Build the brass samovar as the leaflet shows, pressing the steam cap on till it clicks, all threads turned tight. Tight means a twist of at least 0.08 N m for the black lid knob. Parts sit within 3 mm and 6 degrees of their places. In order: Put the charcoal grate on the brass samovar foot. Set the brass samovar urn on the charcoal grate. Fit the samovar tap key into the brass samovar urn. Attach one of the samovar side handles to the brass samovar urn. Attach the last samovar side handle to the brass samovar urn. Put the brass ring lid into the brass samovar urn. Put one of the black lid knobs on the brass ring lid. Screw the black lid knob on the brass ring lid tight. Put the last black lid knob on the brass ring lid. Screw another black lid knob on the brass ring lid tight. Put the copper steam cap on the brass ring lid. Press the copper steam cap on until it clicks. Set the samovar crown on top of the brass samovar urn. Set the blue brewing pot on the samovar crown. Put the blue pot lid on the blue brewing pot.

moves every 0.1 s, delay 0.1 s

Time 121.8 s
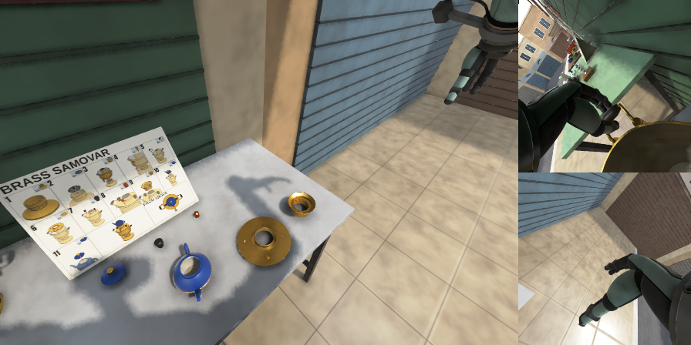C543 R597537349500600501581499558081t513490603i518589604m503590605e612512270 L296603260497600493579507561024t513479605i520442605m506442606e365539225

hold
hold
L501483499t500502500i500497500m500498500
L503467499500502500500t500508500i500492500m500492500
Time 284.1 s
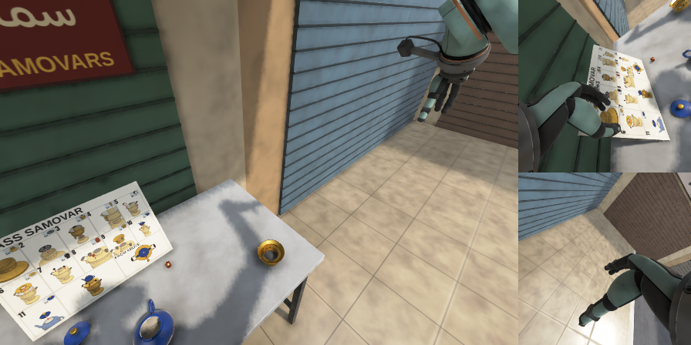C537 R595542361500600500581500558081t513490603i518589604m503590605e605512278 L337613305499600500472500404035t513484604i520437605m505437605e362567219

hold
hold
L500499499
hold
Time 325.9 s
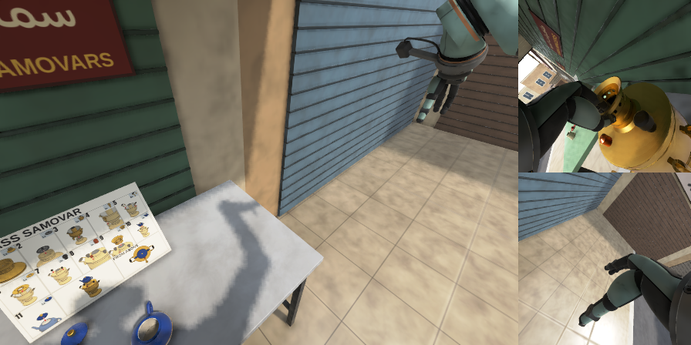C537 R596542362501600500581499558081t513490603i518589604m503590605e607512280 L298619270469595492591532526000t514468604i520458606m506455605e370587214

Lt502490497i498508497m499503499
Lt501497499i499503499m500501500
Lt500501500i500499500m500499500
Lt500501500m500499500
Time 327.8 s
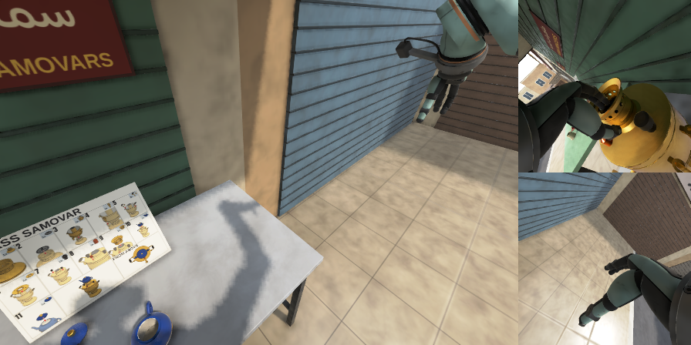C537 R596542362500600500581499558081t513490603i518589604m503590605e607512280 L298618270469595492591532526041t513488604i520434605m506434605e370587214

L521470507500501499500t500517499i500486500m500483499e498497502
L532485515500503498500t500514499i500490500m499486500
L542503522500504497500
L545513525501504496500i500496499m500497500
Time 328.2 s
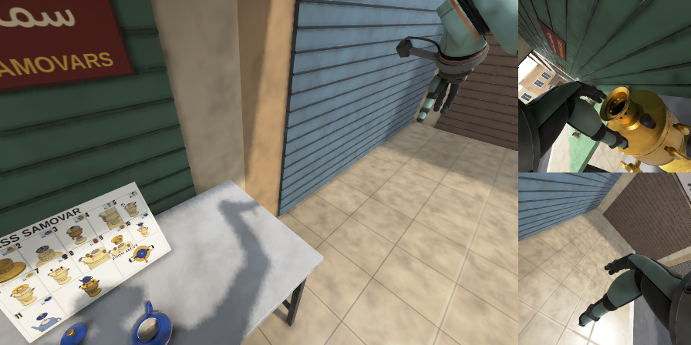C537 R596541361500600500581499558081t513490603i518589604m503590605e606512280 L308607274470595493592531524080t512508604i520415605m506414605e370587214

L544518525501505496500e512523514
L544520525501506495500e512521514
L544521524501506495500e514522516
L543521524501506495500e516523517
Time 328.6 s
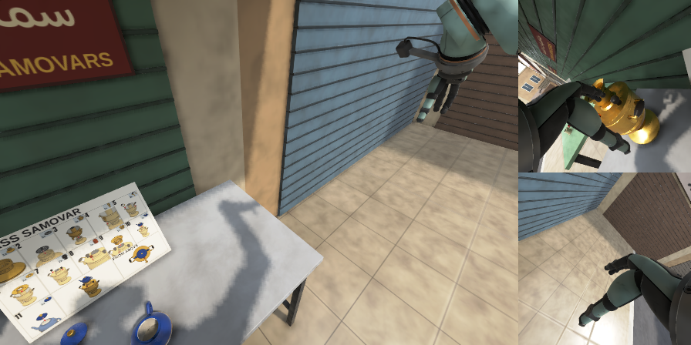C537 R596542361500600500581499558081t513490603i518589604m503590605e606512280 L327614285475597496595525517081t512511603i520412604m506411605e375598220

L543521525501506495500e517521518
L543521525500506494500e517519518
L542521524500507494500
L542521524501507495500
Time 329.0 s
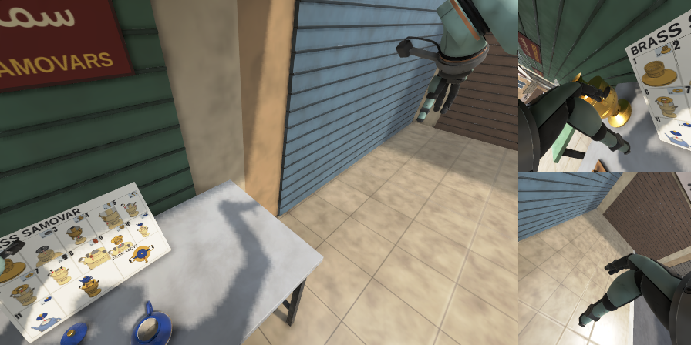C537 R596542361500600500581499558081t513490603i518589604m503590605e606512280 L346624296482598498598518508081t512511603i520411604m506411605e383607227

L542521524501506495500
L542520524500506495500e517512518
L542520524500506495500e515509518
L542521524500506495500e517509519
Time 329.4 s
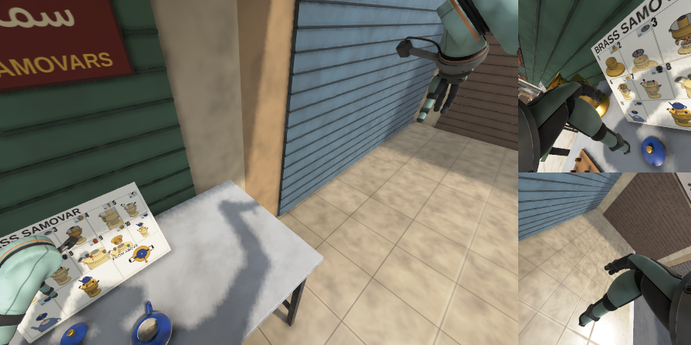C537 R596542361500600500581499558081t513490603i518589604m503590605e606512280 L363633306488599500599512500081t512511603i520411604m506411605e391614235

L542521524500506495500e518508519
L543521524500506495500e518506520
L542520524500505496500e517505521
L539519522500504496500e517503521
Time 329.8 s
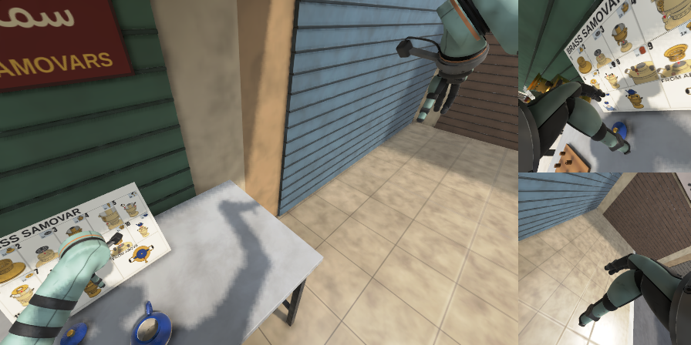C537 R595542361500600500581499558081t513490603i518589604m503590605e606512279 L384644318496600500599504490081t512511603i520411604m506411605e399617243

L533516519500503497500e515502518
L520508511
L506502502
L500499499
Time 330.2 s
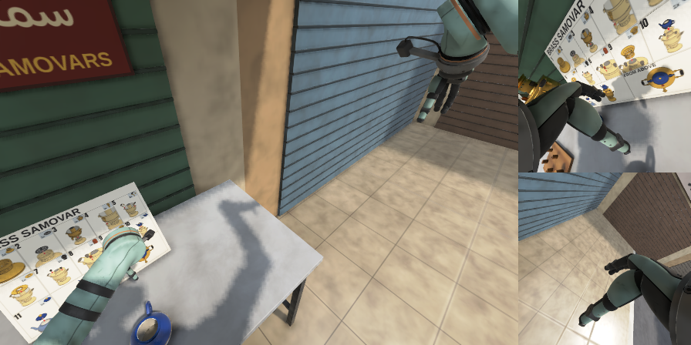C537 R595542361500600500581500558081t513490603i518589604m503590605e606512279 L398651326499600499599501485081t512511603i520411604m506411605e405618250

hold
hold
hold
L499499499
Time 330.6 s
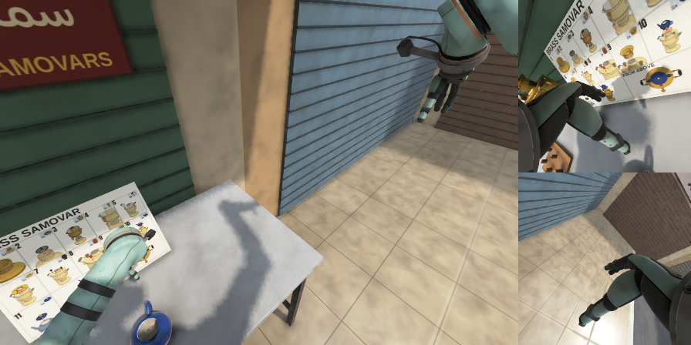C537 R596541361500600500581499558081t513490603i518589604m503590605e606512279 L398651327500600500599500485081t512511603i520411604m506411605e405619251

hold
L499499499
hold
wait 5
B500498501
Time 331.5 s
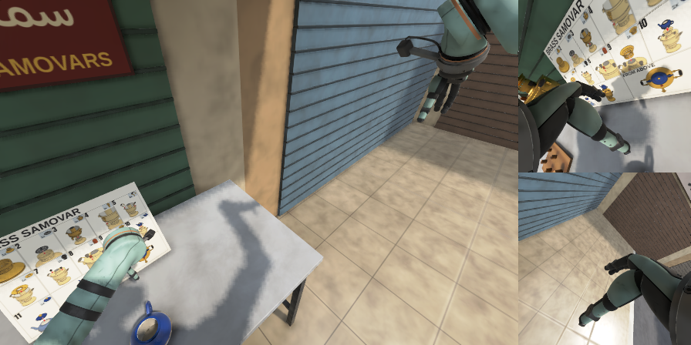C537 R596542361500600500581500558081t513490603i518589604m503590605e606512279 L398651326500600500599500485081t512511603i520411604m506411605e405618250

B502492508
B504483518
L502498500500501500500 B507472528
B510463538
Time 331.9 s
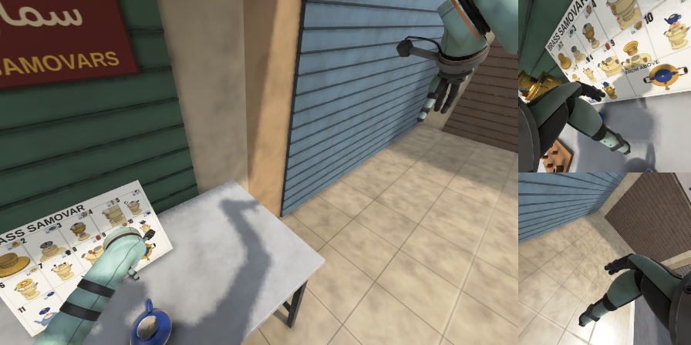C537 R596541361501600501581499558081t513490603i518589604m503590605e607512279 L399652327500600500599500485081t512511603i520411604m506411605e406618252

L505497501 B512455546
B514448553
B516442559
B517438563
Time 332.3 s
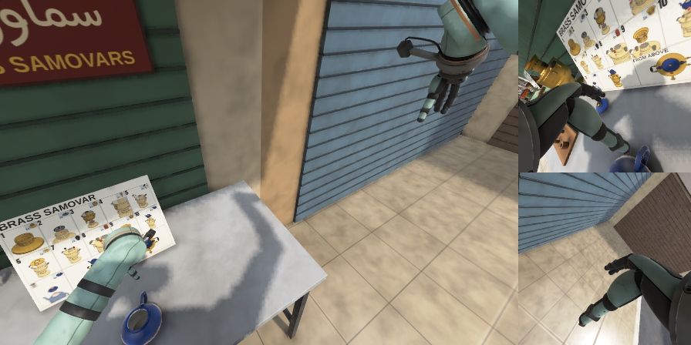C537 R596542362500600500581499558081t513490603i518589604m503590605e605512277 L398651327500600500599500485081t512511603i520411604m506411605e402618252

B517437564
B518437565
B518438564
B516441561
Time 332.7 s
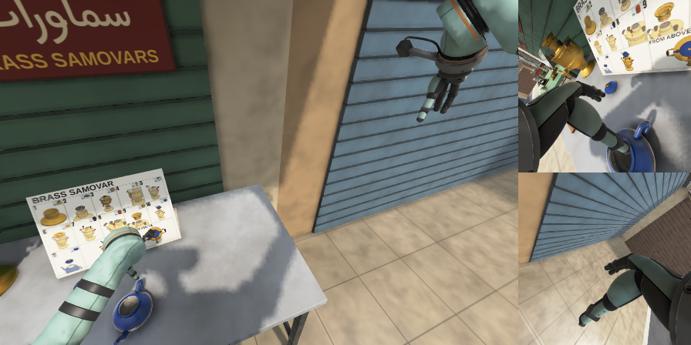C537 R595542362500600500581500558081t513490603i518589604m503590605e604512276 L398651327500600500599500485081t512511603i520411604m506411605e401618252

B515445556
B513451549
B511459541
B508468533
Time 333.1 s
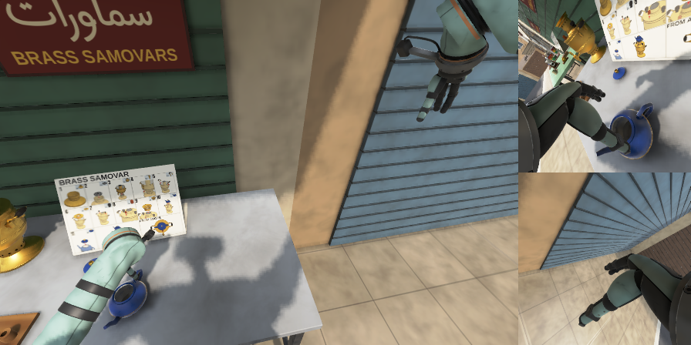C537 R595542361500600500581500558081t513490603i518589604m503590605e603512277 L397651326500600500599500485081t512511603i520411604m506411605e401618251

B506477524
B503488513
hold
hold
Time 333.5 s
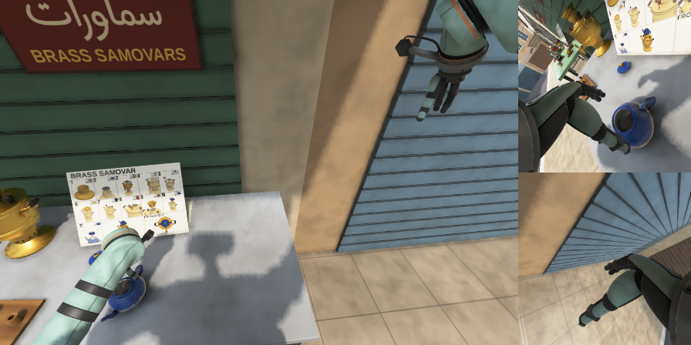C537 R595542361500600500581500558081t513490603i518589604m503590605e604512279 L397651326500600500599500485081t512511603i520411604m506411605e402618249

hold
hold
hold
hold
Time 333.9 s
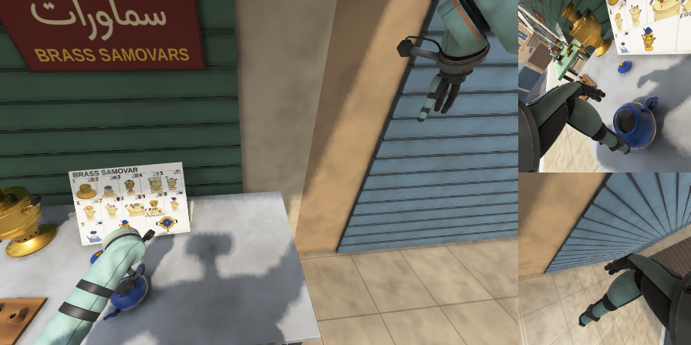C537 R596541361500600500581499558081t513490603i518589604m503590605e607512280 L398652327500600500599500485081t512511603i520411604m506411605e405618251

hold
hold
hold
hold
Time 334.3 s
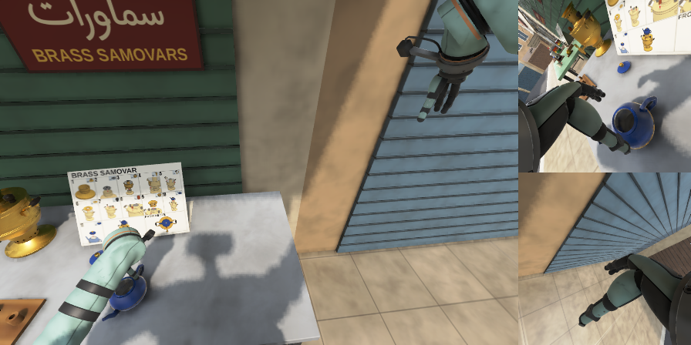C537 R596542361500600500581500558081t513490603i518589604m503590605e606512279 L398651326500600500599500485081t512511603i520411604m506411605e404618250

hold
hold
hold
hold
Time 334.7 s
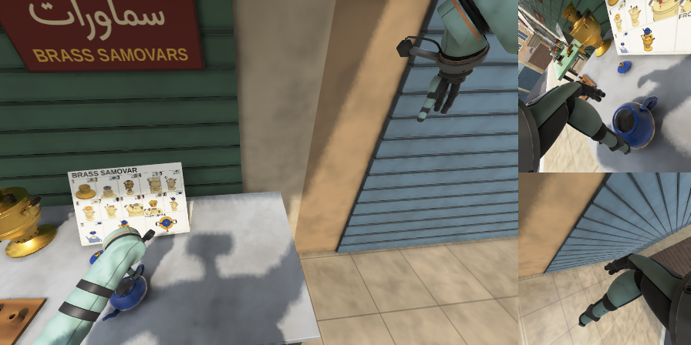C537 R596542361500600500581499558081t513490603i518589604m503590605e606512279 L398651327500600500599500485081t512511603i520411604m506411605e405618250

hold
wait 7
L497513497
L495525494501499500500
L495518495
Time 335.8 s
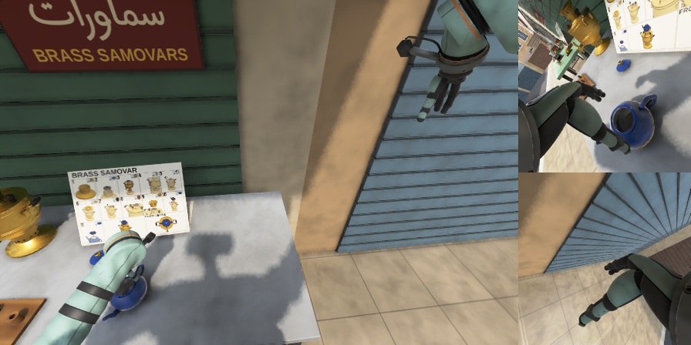C537 R595542361500600500581500558081t513490603i518589604m503590605e606512279 L397656326500600500599500485081t512511603i520411604m506411605e404618250

hold
hold
hold
hold
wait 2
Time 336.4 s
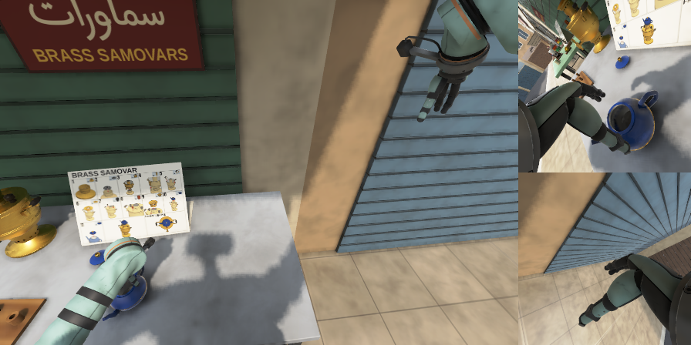C537 R596542361500600500581499558081t513490603i518589604m503590605e606512279 L396659325500600500599500485081t512511603i520411604m506411605e403618248

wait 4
Lt500501500i500497499m500499500
Lt500507497i500491496m499495497
Lt500513493i499484491m499487493
Lt499516489i498485489m498485490
Lt500513489i498487489m498485489
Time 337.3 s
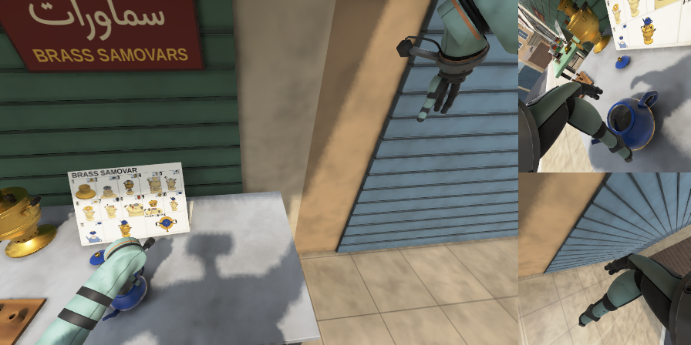C537 R596542361500600500581499558081t513490603i518589604m503590605e606512279 L396659325500600500599500485081t512520599i519400599m505402601e403618248

Lt500508492m499490492
hold
Lt501502498
L500499499
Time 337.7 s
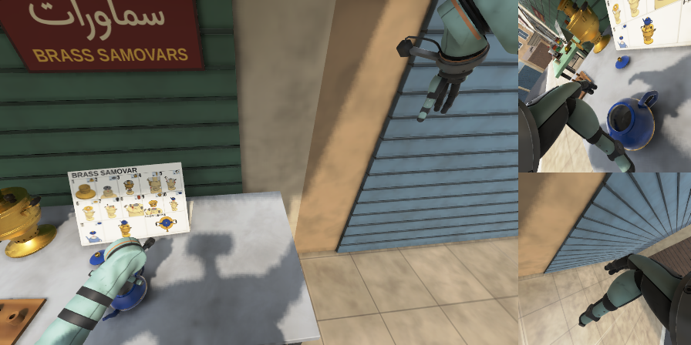C537 R596542361500600500581499558081t513490603i518589604m503590605e606512279 L396659325500600500599500485081t512531589i518390590m503390591e403618248

L500506499
L500516500
L500522500
L500523500e498497504
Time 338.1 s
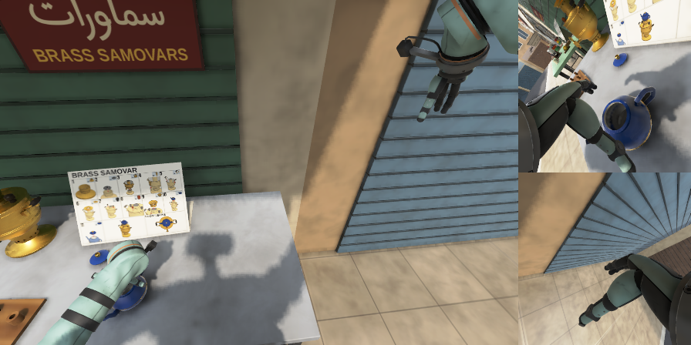C537 R596542361500600500581499558081t513490603i518589604m503590605e606512279 L396664326500600500599500485081t513531589i518390589m503390591e403618248

L500522499500500500500
L499521499
L500518499
L500513499
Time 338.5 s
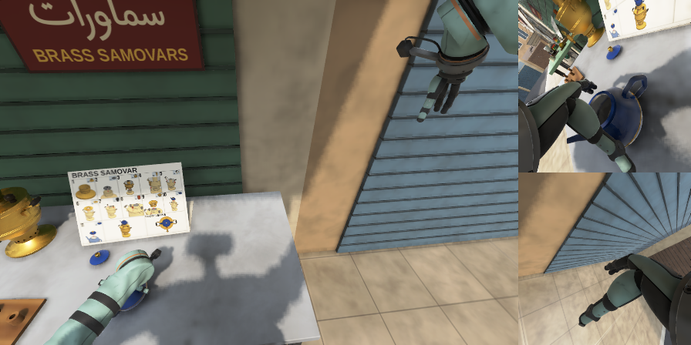C537 R596542361500600500581499558081t513490603i518589604m503590605e606512279 L397674326500600500599500485081t513531589i518390589m503390591e403618250

L500507499
L500502499
hold
hold
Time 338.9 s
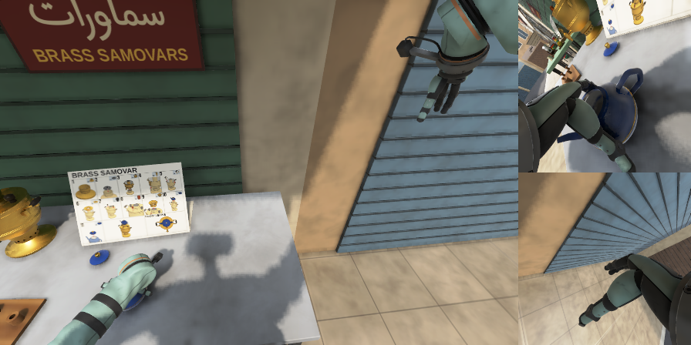C537 R596542361500600500581500558081t513490603i518589604m503590605e606512279 L397678326500600500599500485081t513531589i518390589m503390591e404618250

hold
Lt500497503i500504503m500504503
Lt500495504i500505504m500505504
Lt500496504i500505504m500505504
Lt500497503i500504504m500505504
Li500504504m500505504
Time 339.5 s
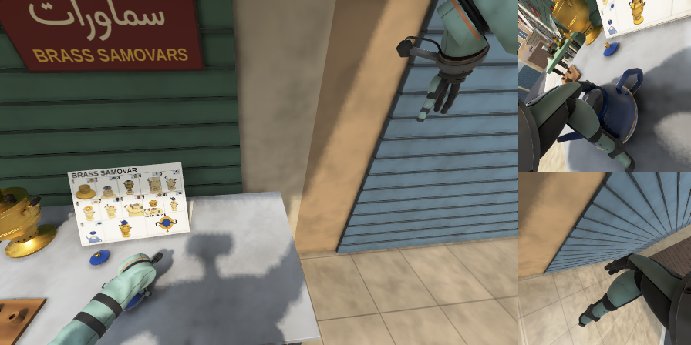C537 R596542361500600500581500558081t513490603i518589604m503590605e606512279 L397678326500600500599500485081t513527593i518395593m503395595e404618250

Lt500498502i500505504m500505504
Lt500498502i500503502m500505504
Lt500497502i500502501m500506504
Lt500497502m500506503
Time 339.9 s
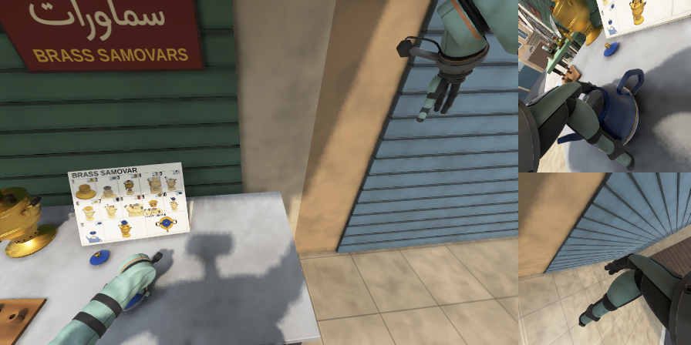C537 R596542361500600500581499558081t513490603i518589604m503590605e606512279 L397678326500600500599500485081t513524596i518398597m504401600e404618250

Lt500496503m500502501
Lt500496502i500506503m500503500
Lt500487505i500512505m500506501
Lt501479507i500517506m500511502
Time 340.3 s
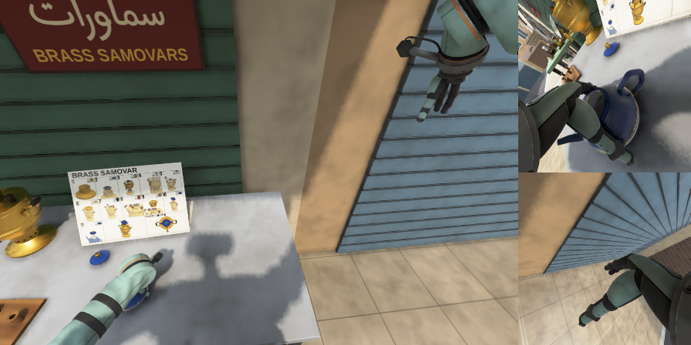C537 R595542361500600500581500558081t513490603i518589604m503590605e606512279 L397678326500600500599500485081t513521598i518401598m503403601e404618250

Lt501479507
Lt501479506i499516506m500512503
Li499517505
Lt500480505
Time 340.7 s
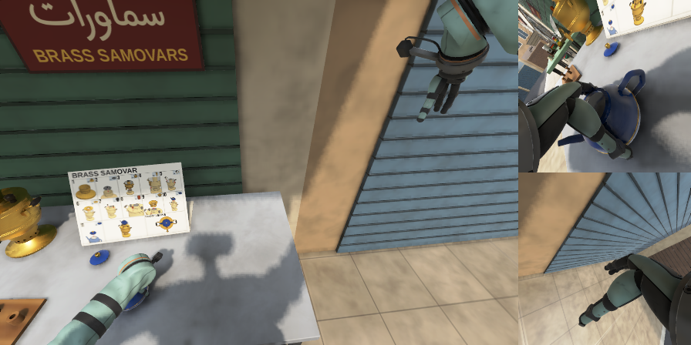C537 R595542361500600500581500558081t513490603i518589604m503590605e606512280 L396677326500600500599500485081t514517600i518404600m503406602e403618250

Lt499480505
hold
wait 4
L500485501500502500500t498480505m501511502
L500470503500505500500
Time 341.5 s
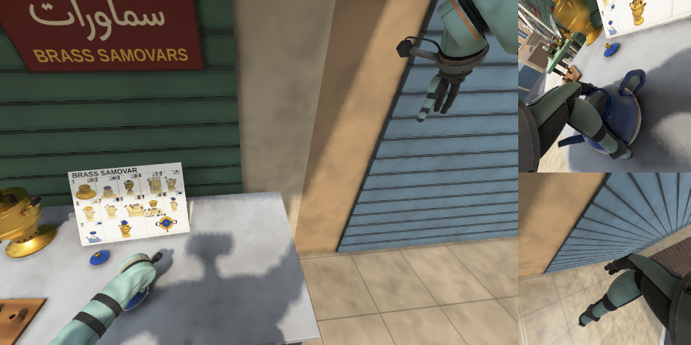C537 R595542361500600500581500558081t513490603i518589604m503590605e606512280 L397677326500600500599500485081t514517600i518405600m503406603e403618250

L498462510500509500500e488491504
L498458516499512500500e485487510
L498457519499515500500e485485512
L498460521500516500500e486483512
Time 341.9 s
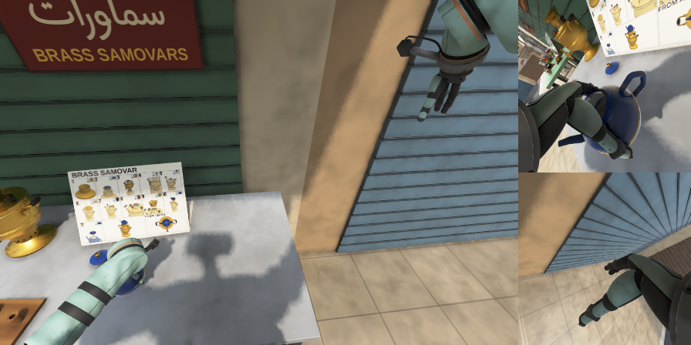C537 R596541361500600500581499558081t513490603i518589604m503590605e606512279 L396660331500600499595500470081t513517600i518405600m503406603e399614251

L498461523500517500500
L497461523500519500500
L497461523500520500500
L497461523500520500500
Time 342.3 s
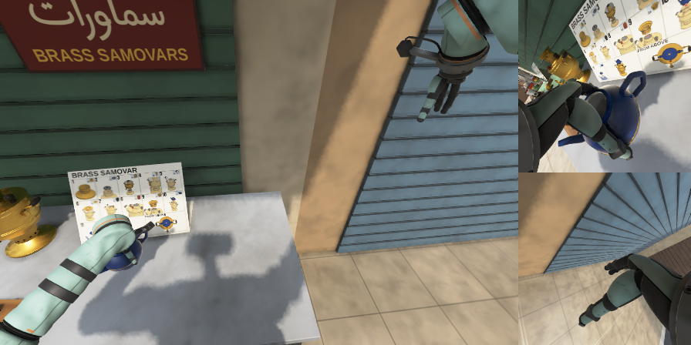C537 R596542361500600500581499558081t513490603i518589604m503590605e606512279 L395644341500600499583500445081t513517600i518405600m503406603e393607256

L498462523501520499500
L498462523501520500500
L497461523500520500500
L498461524500520500500t499481505m501511502
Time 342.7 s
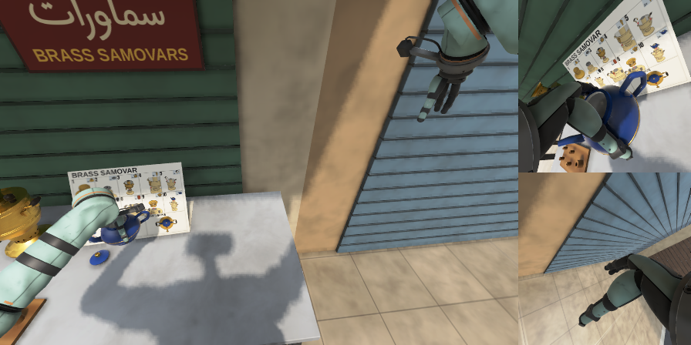C537 R596542361500600500581499558081t513490603i518589604m503590605e607512279 L394628352500600499562500422081t513517600i518405600m503406603e388597262

L498461523500519500500
L498461523500518500500
L497461523501517500500
L498462523501515500500
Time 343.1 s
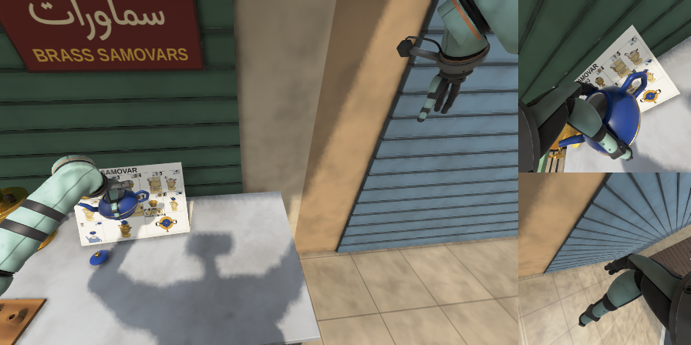C537 R596542361500600500581499558081t513490603i518589604m503590605e607512279 L393614362500600499541499409081t513517600i518406600m504407603e387587270

L498463522501513500500
L499466519500511500500
L500478510500506501500
L500491502501502501500
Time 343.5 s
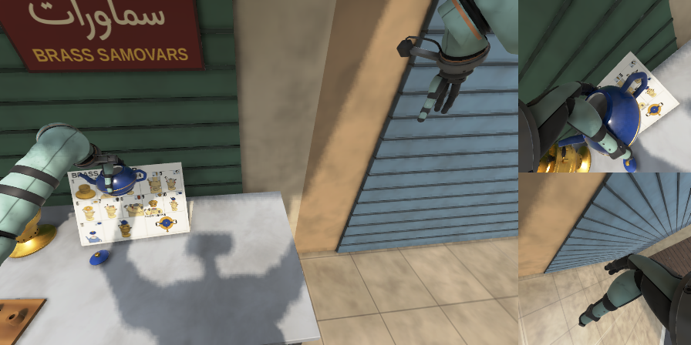C537 R596542361500600500581499558081t513490603i518589604m503590605e607512279 L393598373500600499520499402081t513517600i518406600m504407603e390576279

hold
hold
hold
hold
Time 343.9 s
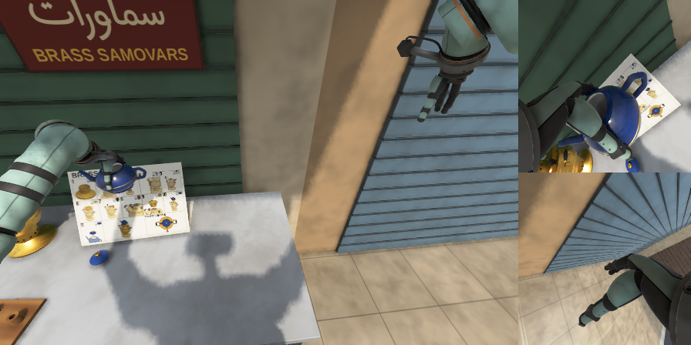C537 R596541361500600500581499558081t513490603i518589604m503590605e607512279 L392597373499600500519500402081t513517600i518406600m504407603e391575280

hold
Lt500482504i498514504m501511501
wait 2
B500502500
B501508500
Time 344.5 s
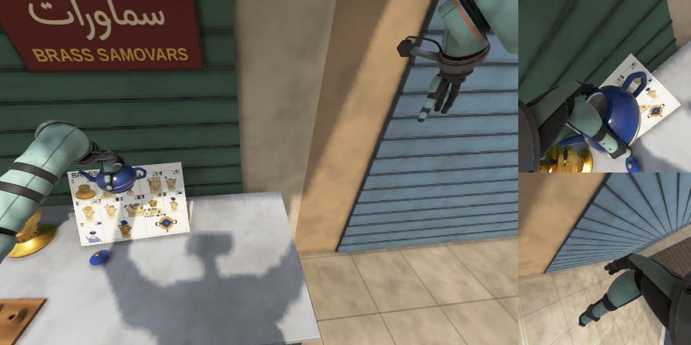C537 R596542361500600500581499558081t513490603i518589604m503590605e607512279 L392597373499600500519500402081t514516600i518405600m504407603e390575280

B502516500
B503524500
B505532501
B506539501
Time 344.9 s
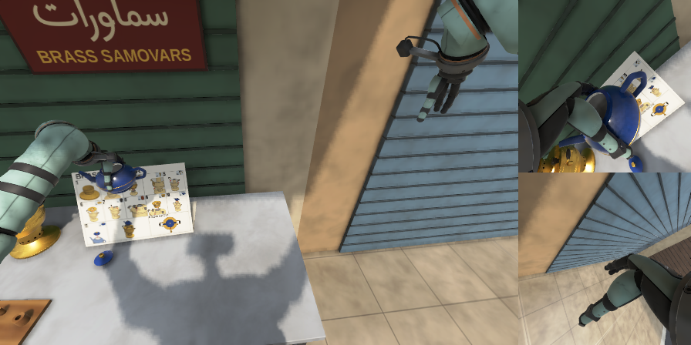C537 R595542361500600500581500558081t513490603i518589604m503590605e604512279 L391597373499600500519500402081t514516600i518405600m504407603e388575280

B506546501
B507552501
B508557501
B508562501
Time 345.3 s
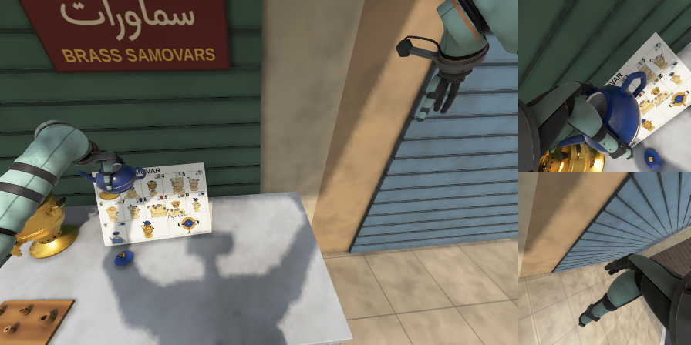C537 R595542361500600500581500558081t513490603i518589604m503590605e603512279 L392597373499600499519500402081t514516600i518405600m504407603e387575280

B508565501
Lt498484504i498516504m501512502 B509567501
L499498498 B509568501
B509568501
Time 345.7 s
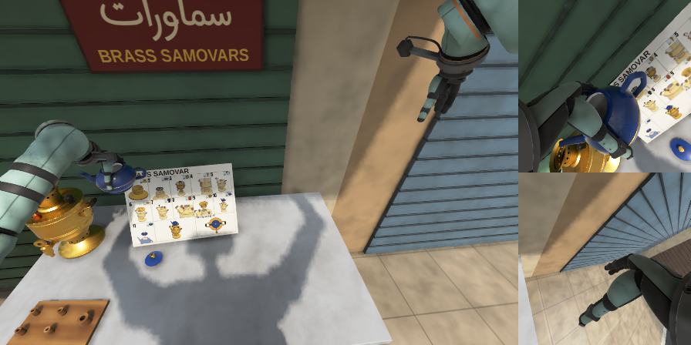C537 R595542361500600500581500558081t513490603i518589604m503590605e606512279 L392597373499600500519500402081t514517600i518405600m504407603e390575280

B509568501
B509566501
B509563501
B508559501
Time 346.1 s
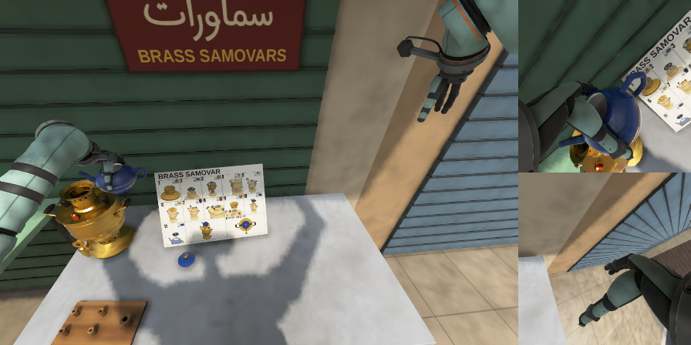C537 R596541361501600500581499558081t513490603i518589604m503590605e607512279 L393598373499600500519500402081t514517600i517406600m503407604e391575280

B507554501
B506548501
B506543500
B505536500
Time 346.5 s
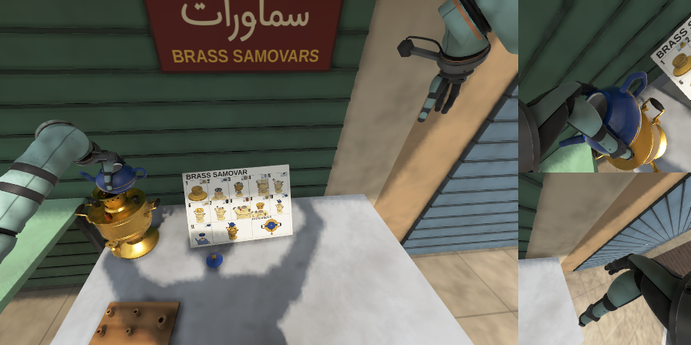C537 R596541361501600500581499558081t513490603i518589604m503590605e608512278 L393598373500600499519500402081t513517600i517406600m503407604e392575280

B504528501
B503519501
B501511500
Lt497484504i499515504m502512502
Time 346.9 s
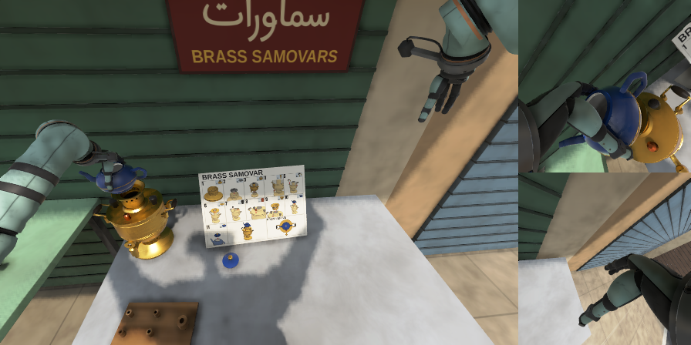C537 R596541361501600500581499558081t513490603i518589604m503590605e608512279 L393598373500600500519500402081t513517600i517406600m503407604e391575280

hold
hold
hold
hold
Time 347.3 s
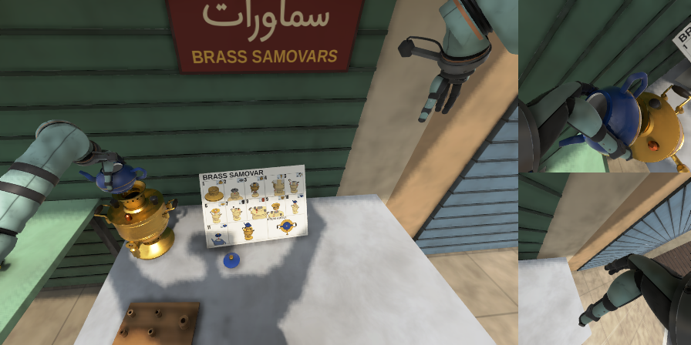C537 R596542361500600500581500558081t513490603i518589604m503590605e606512279 L392597373499600500519500402081t513517600i518406601m504407604e390575280

hold
hold
hold
hold
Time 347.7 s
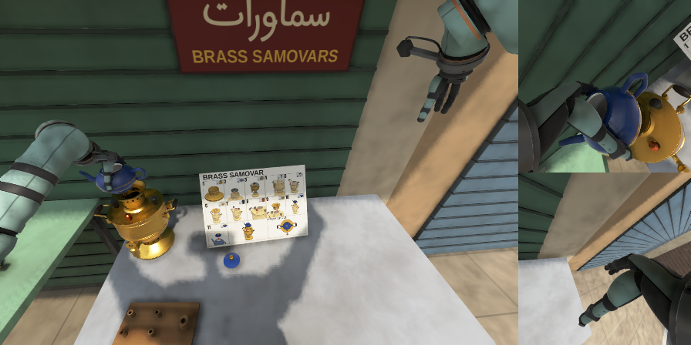C537 R596542361501600500581499558081t513490603i518589604m503590605e607512279 L393598373499600499519500402081t512517600i518406601m504407604e391575280

L503497505500503500500
L503499511501506500500t499484504m501512501
L502506508501505500500
L500512502
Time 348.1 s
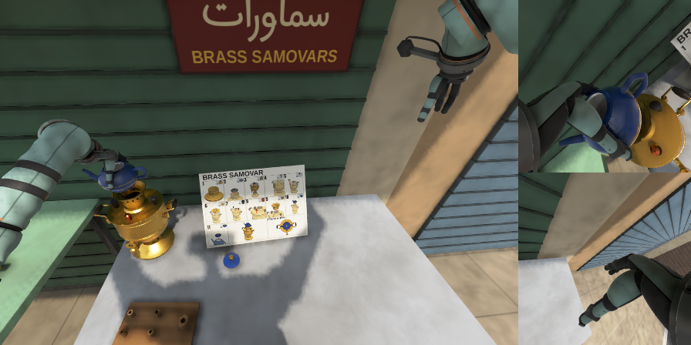C537 R596542361500600500581499558081t513490603i518589604m503590605e606512279 L393598376499600500515500401081t512517600i518406601m504407604e392575282

L500509499500501500500
Lt500485504
hold
hold
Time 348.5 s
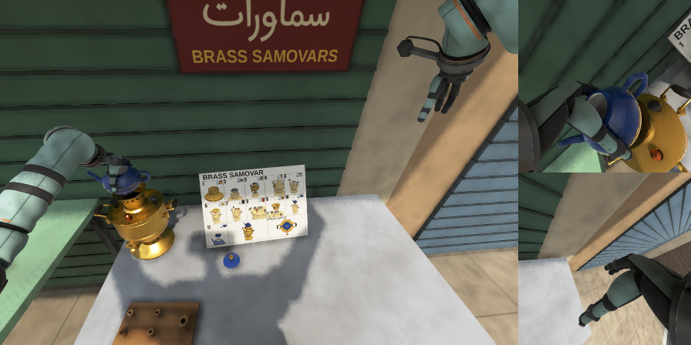C537 R596542361500600500581499558081t513490603i518589604m503590605e607512279 L393602377499600500512500401081t513517600i518406601m504407604e393576282

hold
hold
L501501500500500499500
L501504500499500499500
